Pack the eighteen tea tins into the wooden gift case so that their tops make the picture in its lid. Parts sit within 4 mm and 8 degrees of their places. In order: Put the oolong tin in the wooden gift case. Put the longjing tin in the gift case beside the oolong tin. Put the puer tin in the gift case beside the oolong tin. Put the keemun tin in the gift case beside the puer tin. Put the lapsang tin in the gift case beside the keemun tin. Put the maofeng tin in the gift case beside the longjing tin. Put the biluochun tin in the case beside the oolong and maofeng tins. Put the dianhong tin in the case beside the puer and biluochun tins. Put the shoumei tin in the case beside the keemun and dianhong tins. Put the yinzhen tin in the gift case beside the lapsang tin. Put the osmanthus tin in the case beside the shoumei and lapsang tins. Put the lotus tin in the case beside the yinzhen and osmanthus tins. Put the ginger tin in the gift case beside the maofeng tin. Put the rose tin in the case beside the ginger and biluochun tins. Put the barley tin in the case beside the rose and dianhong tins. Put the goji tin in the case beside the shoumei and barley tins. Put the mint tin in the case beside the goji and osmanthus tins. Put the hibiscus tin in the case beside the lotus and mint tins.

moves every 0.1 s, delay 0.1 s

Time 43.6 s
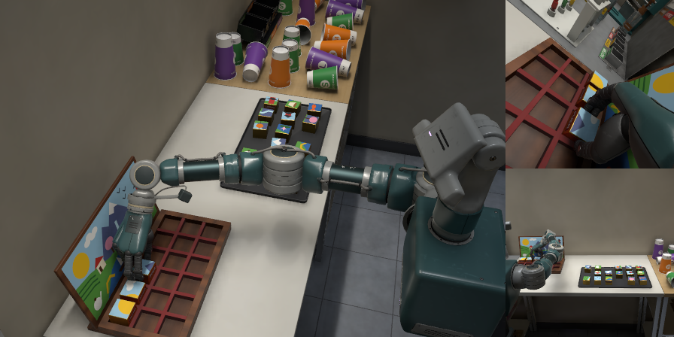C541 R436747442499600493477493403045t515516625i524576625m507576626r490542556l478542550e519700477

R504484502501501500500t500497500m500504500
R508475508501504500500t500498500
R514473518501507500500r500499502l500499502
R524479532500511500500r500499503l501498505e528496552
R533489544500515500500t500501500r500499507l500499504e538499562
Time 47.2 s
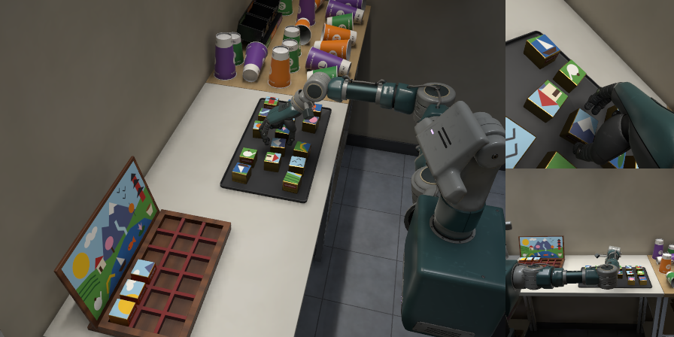C541 R522749563502600498401503515054t515512625i524582625m507581626r490540566l479539560e620692530

hold
R501498498
hold
R501499499t500505500i500495500m500495500
R500501499
R500502499t500505500i500495500m500495500
Rt500504500i500495500m500494500
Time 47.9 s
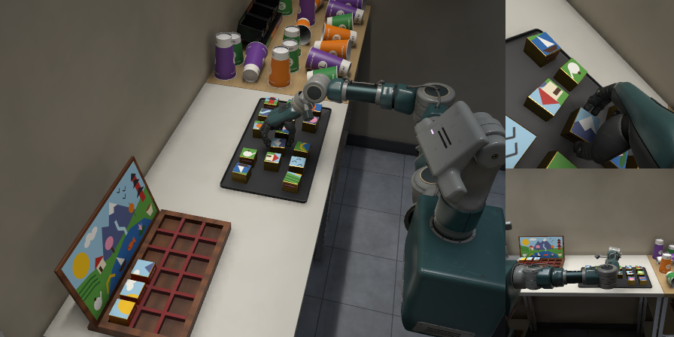C541 R522750563502600499401503515047t515516625i524578625m507578626r490540566l479539560e620692530

Rt500504500i500495500
Rt500501500i500499500m500499500
R501494498t500506499i499499500m500498499r500500499l500500499
R501485498t501511498i499497499m499496498r500500497l500500497
R498472495t501513498i499495499m499495498l501500497
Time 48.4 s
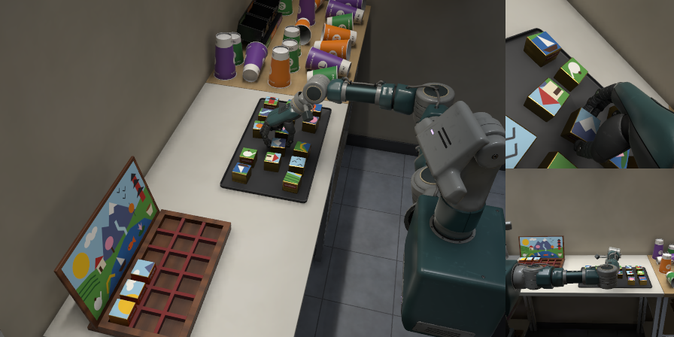C541 R522750563503600498401503515043t515517625i524575626m507575626r490540566l479539559e619692530

R494461489t500511498i500494499m500494498r500500497
R486458478500501501500t500512498i500493499m500493498r500500497l501501497
R475462465
R465474452501501501500m500493499r500500497l500500498
R457486442502501501500r500500497l500500498
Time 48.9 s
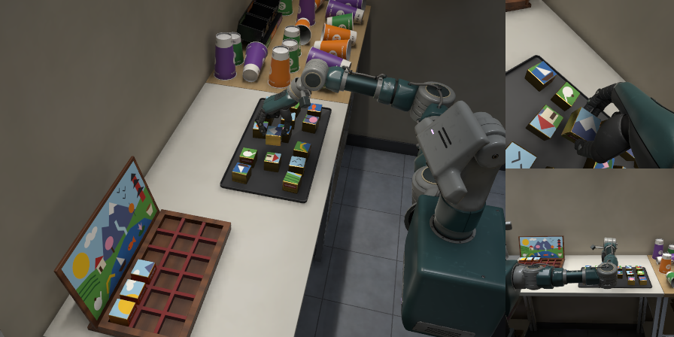C541 R516733556502600499401502516041t515518624i524575625m506575625r490540561l479540555e618691531

R454496436502502501500
R453499434
R453499434501502502500r500501498l500501499
R453499435502502502500
R453500434
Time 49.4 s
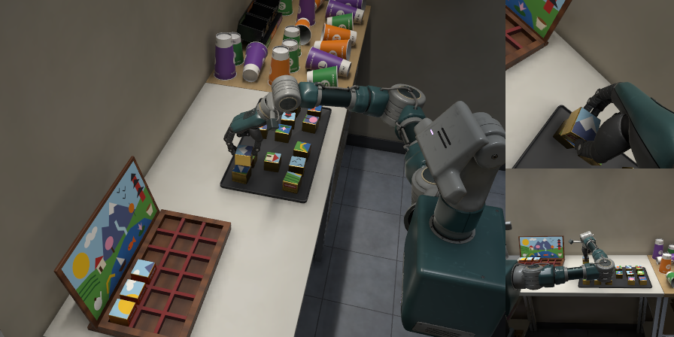C541 R493730526500600502402500519041t515518624i524575625m507574626r491540558l479540553e598695533

R452500434502501501500r499501499l500501499e438490490
R452501434502502502500e438485485
R453500435502502502500
R455505434501502501500t501512498r500502499
R454506435501502501500
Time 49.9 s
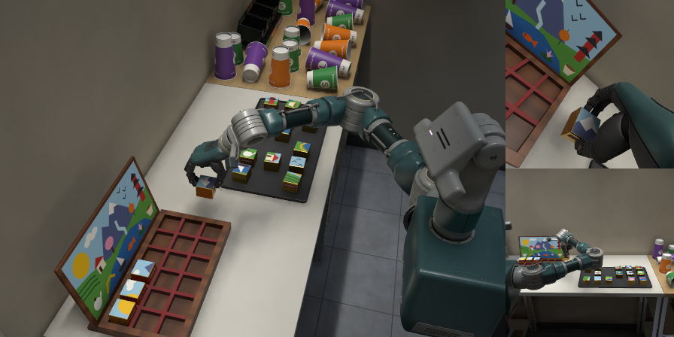C541 R469731494498600507402496522041t515518624i524575625m507574626r490541556l478541551e566693526

R455507437502502501500e440501460
R457507440502502502500e446500457
R463506448502501502500e454499458
R471506457501501501500
R479504469501501501500
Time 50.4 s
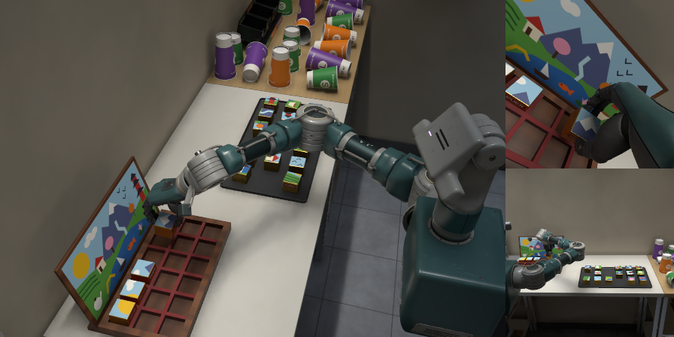C541 R446734465496599510403494525041t515518624i524575625m507574626r490543556l478541551e537693507

R487503479
R493502488
hold
hold
hold
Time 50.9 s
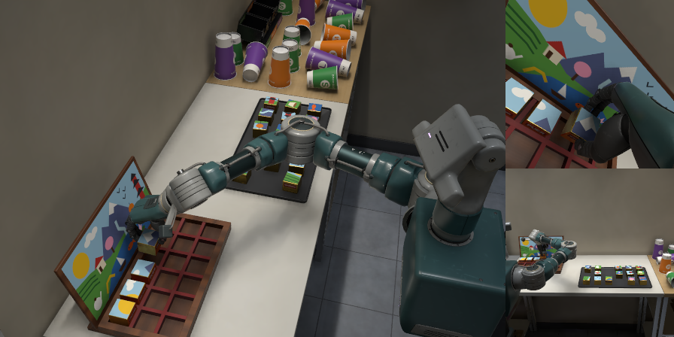C541 R439736455496599511404493526041t515518624i524575625m507574626r490543556l478541551e530694498

hold
R501508499501500501500
R501517499501499502500
R502520499
R502516498
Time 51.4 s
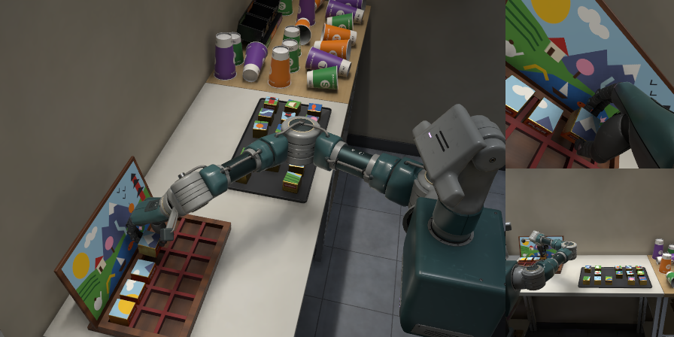C541 R439739455494599511404492525041t515518624i524575625m507574626r490543556l478541551e530696498

R502510496
R503508495
R502504496
R502503498499500500500
R501504501497500501500
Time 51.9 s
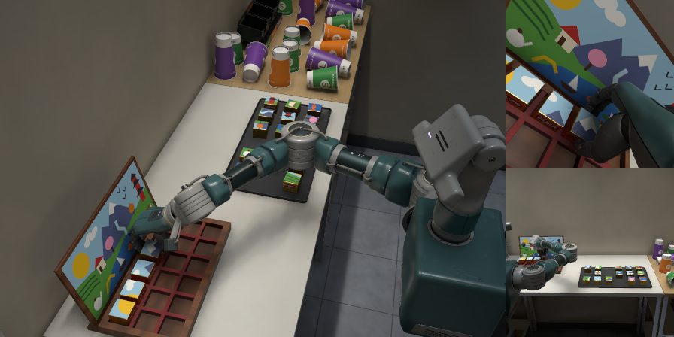C541 R440745455494599511403491525041t515518624i524575625m507574626r490543556l478541551e530699498

R501505503495500502500
R501504502496500501500
hold
hold
R501501499499500501500t501509499i499495500m499495499
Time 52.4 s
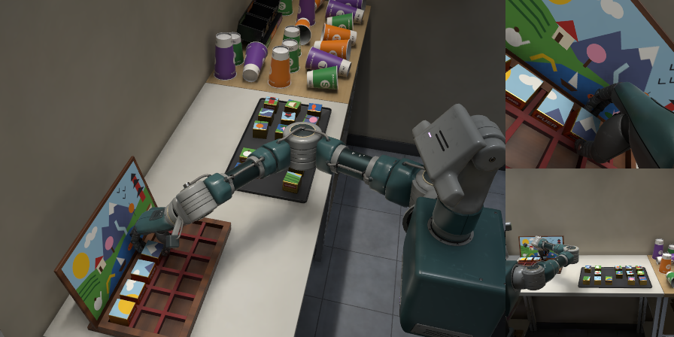C541 R440747455492600506404491525041t515518624i524575625m507574626r490543556l478541551e532701500

R501502501497500501500t500503500i500498500m500498500
R502502501t500499500i500501500m500501500
R503499499t500499500i500501500m500501500
R503491498t500498500i500502500m500502500
R504483500500499500500t500498500i500502500m500502500e501488503
